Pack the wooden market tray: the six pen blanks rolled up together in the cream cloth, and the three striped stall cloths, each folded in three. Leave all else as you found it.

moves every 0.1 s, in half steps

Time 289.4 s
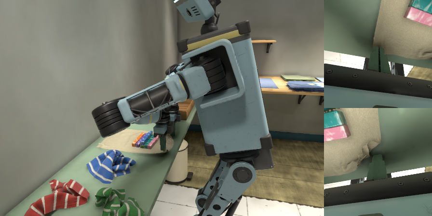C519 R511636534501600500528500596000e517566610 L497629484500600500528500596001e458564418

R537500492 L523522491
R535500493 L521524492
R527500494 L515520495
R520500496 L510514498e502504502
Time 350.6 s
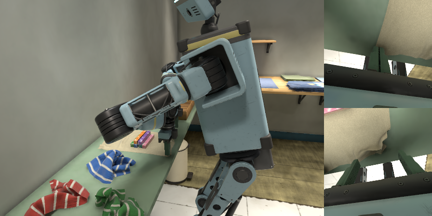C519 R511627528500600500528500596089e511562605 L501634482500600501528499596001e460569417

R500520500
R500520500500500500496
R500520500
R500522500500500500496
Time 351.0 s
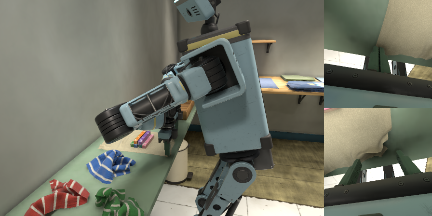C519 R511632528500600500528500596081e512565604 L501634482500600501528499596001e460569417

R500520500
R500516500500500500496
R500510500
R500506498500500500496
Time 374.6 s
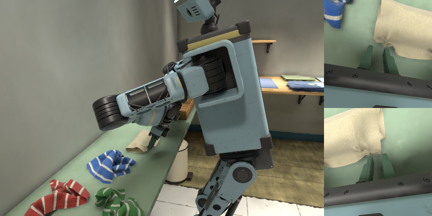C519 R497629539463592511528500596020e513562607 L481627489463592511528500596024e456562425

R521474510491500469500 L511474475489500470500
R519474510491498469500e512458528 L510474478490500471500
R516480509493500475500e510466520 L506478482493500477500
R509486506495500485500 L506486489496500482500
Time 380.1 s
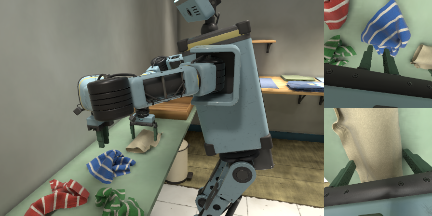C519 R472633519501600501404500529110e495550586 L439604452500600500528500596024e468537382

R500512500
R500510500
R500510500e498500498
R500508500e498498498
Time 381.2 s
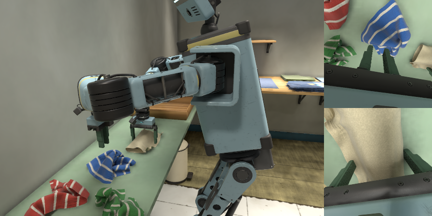C519 R472636519500600501404500529110e495551585 L439604452500600500528500596024e468537381

hold
hold
hold
R500500500498500500460
R500500500498500500460
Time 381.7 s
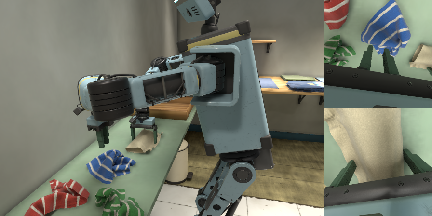C519 R472636519500600500404500529101e495551585 L439604452500600500528500596024e468537381

R500500500500500500460
R500500500500500500460
R500500500500500500490
R498500500500500500490
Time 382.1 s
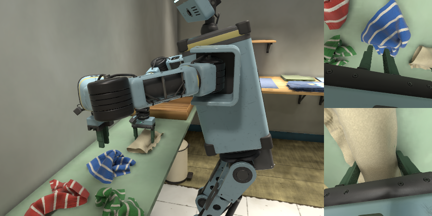C519 R472636519501600500404501528077e495551586 L439604452500600500528500596024e468537381

R498500500500500500490
R498500500500500502490
R498502500500500502490
R500500500500500500490
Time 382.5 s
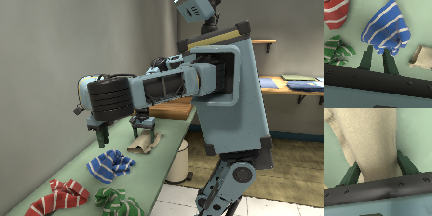C519 R472637519501600500404501528077e495551585 L439604452500600500528500596024e468537381

R500500500502500502490
R498500500500500502490
R500500500500500500500
hold
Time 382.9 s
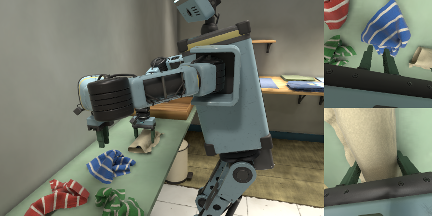C519 R472636519499600501404499528077e495551585 L439604452500600500528500596024e468537381

hold
hold
hold
hold
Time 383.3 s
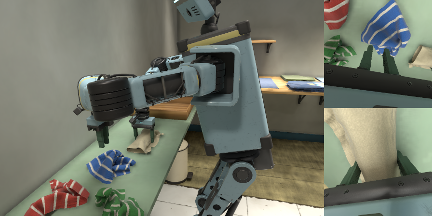C519 R472636519501600500404501528077e495551585 L439604452500600500528500596024e468537381

hold
R500500500500500502490
R498500500500500502490
R498500500500500500490
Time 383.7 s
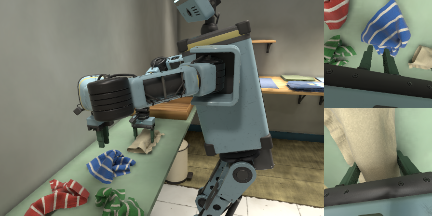C519 R472636519500600501404500528076e495551585 L439604452500600500528500596024e468537381

R502502500500500498490
R500502500500500500490
R498502500500500502490
hold
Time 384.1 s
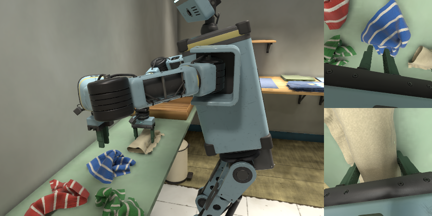C519 R472636519502600500404502528077e495551585 L439604452500600500528500596024e468537381

hold
hold
hold
R500498500
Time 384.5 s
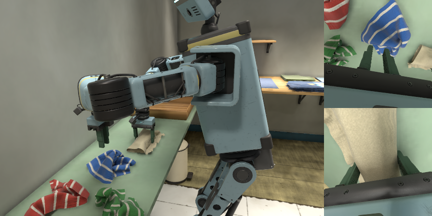C519 R472636519500600501404500529078e495551585 L439604452500600500528500596024e468537381

R498494502
R497490503
R500486500
R500484500
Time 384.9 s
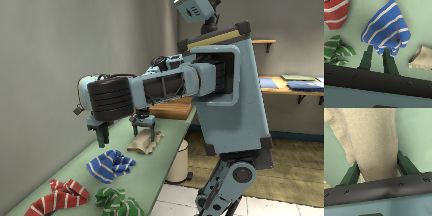C519 R472634519500600501404500529077e495550586 L439604452500600500528500596024e468537381

R500486500
R498486500
R498484498
R500486498
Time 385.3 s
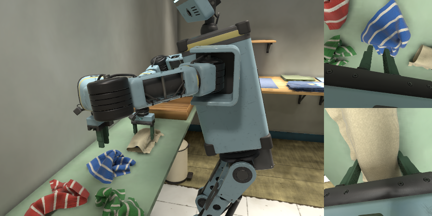C519 R472631519501600500404501529077e495549586 L439604452500600500528500596024e468537381

R500490500
R500494500
hold
hold
hold
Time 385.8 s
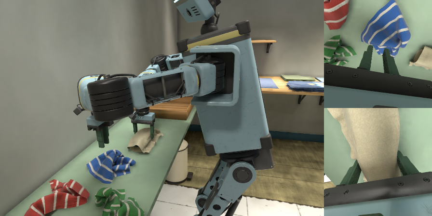C519 R472630519500600501404500529076e495548586 L439604452500600500528500596024e468537381

hold
hold
hold
hold
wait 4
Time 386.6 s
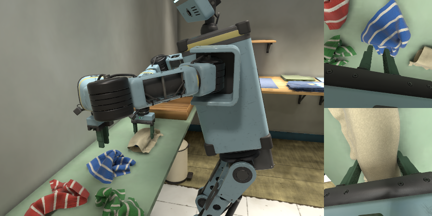C519 R472630519500600501404500529076e495548586 L439604452500600500528500596024e468537381

hold
hold
hold
hold
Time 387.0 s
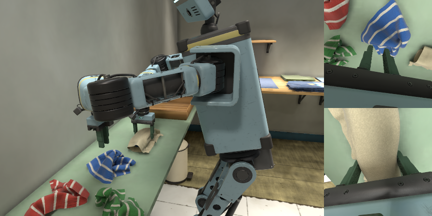C519 R472630519500600501404500529076e495548586 L439604452500600500528500596024e468537381

hold
R500480502
R501458506
R502440510e503458516
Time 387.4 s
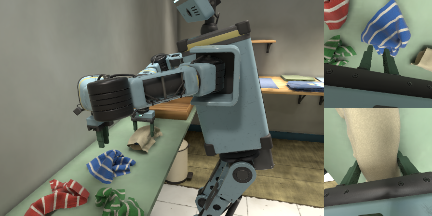C519 R472626519500600501404500529076e495545588 L439604452500600500528500596024e468537381

R507432515500498500500
R511440530
R516460548
R521474561
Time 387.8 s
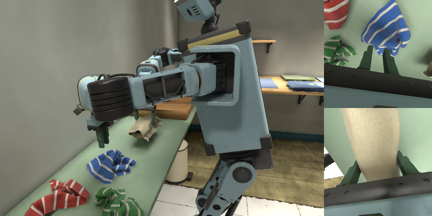C519 R474614526500600500404500528076e499537595 L439604452501600500528500596024e468537382

R527482570
R528486574e546482562
R528486574e550482561
R526490572e555488558
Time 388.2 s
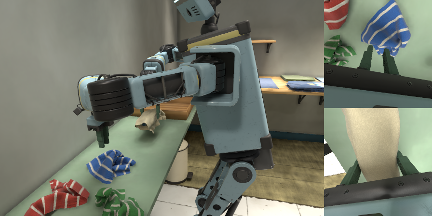C519 R480611542500600500404500528075e509534610 L439604452501600500528500596024e468537381

R526494572e559492555
R528496574e563492554
R530500575e566496551
R528496574e572496548
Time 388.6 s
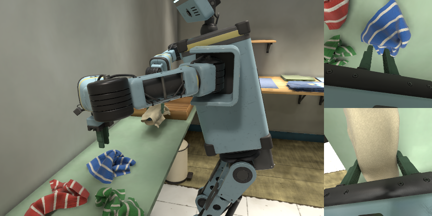C519 R487610558500600500404500528076e523532622 L439604452501600500528500596024e468537381

R528498574e572498540
R528500574e575498537
R528498574e577500535
R528496574e578502528
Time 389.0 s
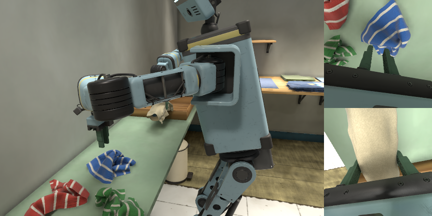C519 R493610574500600500404500528076e540532630 L439604452500600500528500596024e468537382

R528498574e579506524
R526498574e580502520
R528500574e579506516
R528498574502500500490e576504512
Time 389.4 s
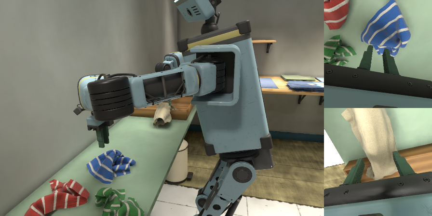C519 R499610591500600500404500528067e558533635 L439604452500600500528500596024e468537382

R527504570502500500460e565502507
R515502542500500500460e542504503
R504500511500500500460
R500502500502500500470
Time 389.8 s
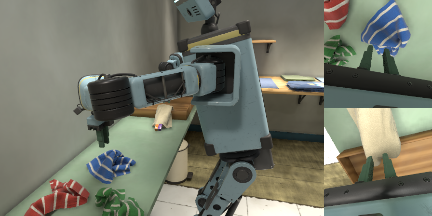C519 R503610600500600500404500528015e568534636 L439604452500600500528500596024e468537381

hold
hold
hold
hold
hold
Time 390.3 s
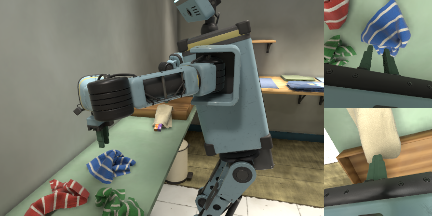C519 R503610600500600501404500528000e567534636 L439604452500600500528500596024e468537382

L507502513502508502540
L513504530503516505540
L520504547506524507540
L524504556508532509540
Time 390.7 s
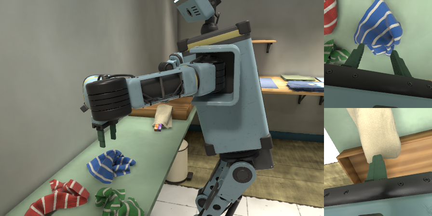C519 R503610600500600501404500528000e567534636 L442605459497600504542498591068e466538384

L527506560508534509529
L527506562508534509500
L527506562508534509500e480502533
L527506562508534509500
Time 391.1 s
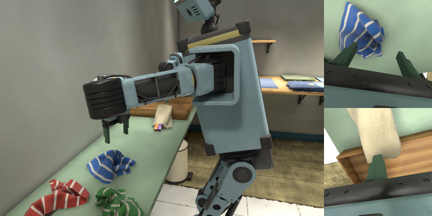C519 R503610600500600501404500528000e567534636 L448606473492599511564497576090e462539391

L527506560508532510500
L527506560508532510500
L529506561508534509500
L529506561508534509500
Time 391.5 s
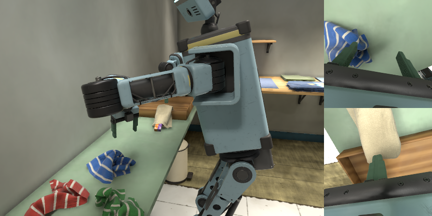C519 R503610600500600501404500528000e567534636 L454608486488597519582499557090e458542399

L530512563508534509500e482508543
L532518563509534506500e485512544
L534524564511532502500e489522543
L536530564512532499500e491528543
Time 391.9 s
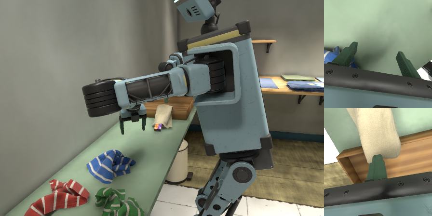C519 R503610600500600501404500528000e567534636 L462612501491595529594498535090e455545409

L536532566513534501500e493528544
L538532565513534501500e495530546
L538530565513534501500e498528547
L538534563513534501500e498530547
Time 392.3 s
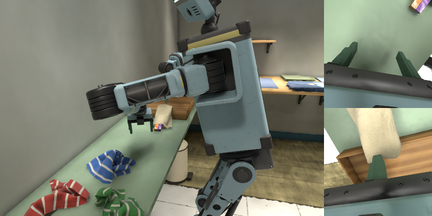C519 R503610600500600501404500528000e567534636 L470620515499592539600497509090e454551419

L538532563513534501500e500528549
L538530563513532501500e503526551
L538530563513532501500
L537530560510532500500
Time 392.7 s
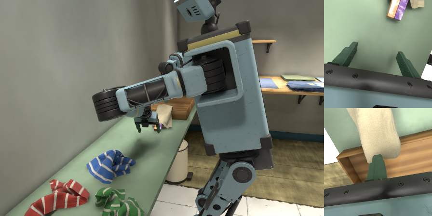C519 R503610600500600501404500528000e567534636 L479627529509588546599499483090e454557431

L528524547508526500500
L519516533508516500500
L510508516504508499500
hold
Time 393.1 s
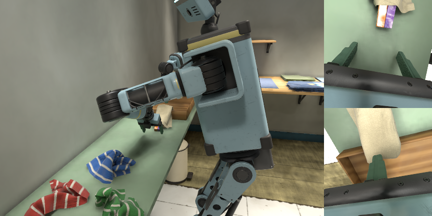C519 R503610600500600501404500528000e567534636 L482630536514587548596500472090e455561438

hold
L500500500
L500500502500500502520
L506496517
L509490535
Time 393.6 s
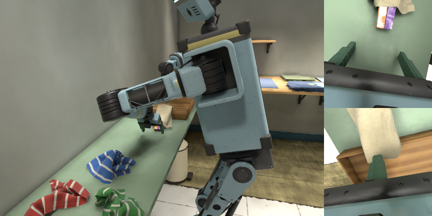C519 R503610600500600501404500528000e567534636 L483629537514587548596500472105e456561439

L513486552
L516482566e509494563
L519482572e513492571
L518482574e517494570
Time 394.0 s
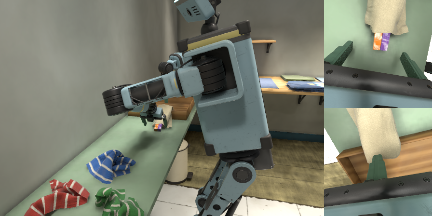C519 R503610600500600501404500528000e567534636 L486626551514587548596500472110e458560452

L519492572e522502567
L519504570e526506566
L517522560
L514534546
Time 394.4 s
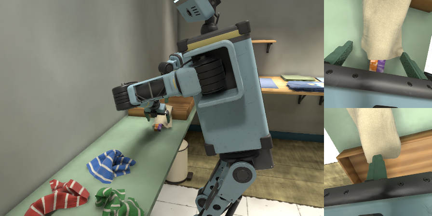C519 R503610600500600501404500528000e567534636 L490627566514587548596500472110e464561467

L508536527
L502532510
L500518502
hold
